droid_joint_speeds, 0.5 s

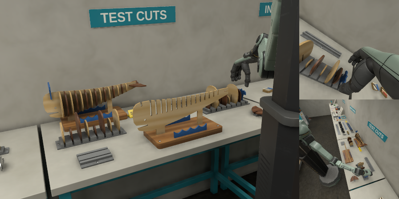R joints 18 43 62 26 -71 -39, 818 -127 938, 7 3 -100, 94 34 8, 86, tips 19 4 149, 27 109 150, 5 108 150, -16 109 145. Torso joints 669. Base. Camera -574 341 1307, 95 2 -31, 1 -100 -5

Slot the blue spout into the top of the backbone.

[0.05, 0.16, -0.47, 0.11, 0.25, -0.19, 0.25, 0.000, 0.000, 0.000, 0.000, 0.000, 0.000, 0.000, 0.000, 0.000, 0.000, 0.000, 0.000, 0.000, 0.000, 0.000, 0.000]
